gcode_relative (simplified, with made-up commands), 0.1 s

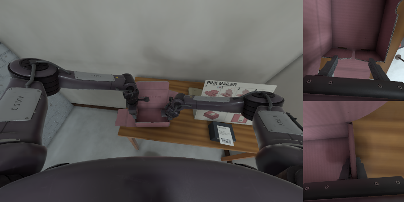R 476 -120 24, 36 -1 -93, 1 -100 2, 12. L 468 112 84, 1 0 -100, -100 0 -1, 75. Base. Head 0 55. Camera 123 -1 712, 57 0 -82, 0 -100 0

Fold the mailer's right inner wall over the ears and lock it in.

T1 G91 G1 X0.1 Y-0.6 Z0.3 A0.8 B0.1 C0.1 S6.3
T2 G91 G1 X0.0 Y0.0 Z0.0 A0.0 B0.0 C0.0 S76.9
